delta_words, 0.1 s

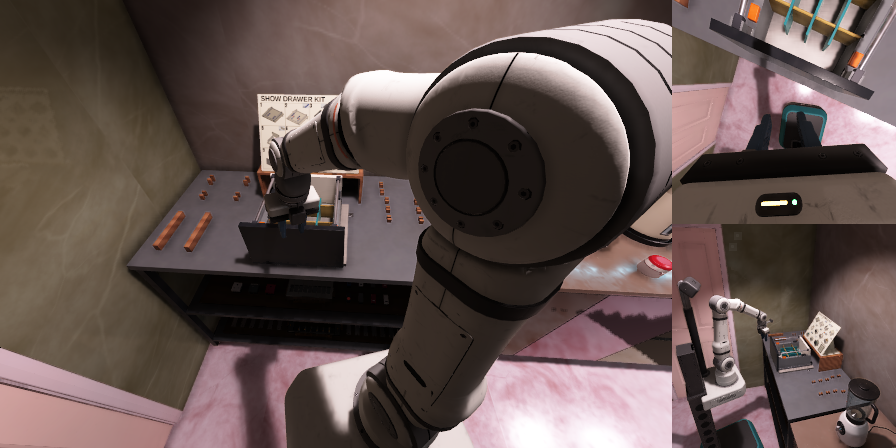R -110 450 420, -14 98 11, 91 9 42, 36. Base. Camera 739, 0 71 70, 100 0 0

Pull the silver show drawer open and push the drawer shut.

R left 6 down 10 away 23 ccw 16 tipright 3 B500500500
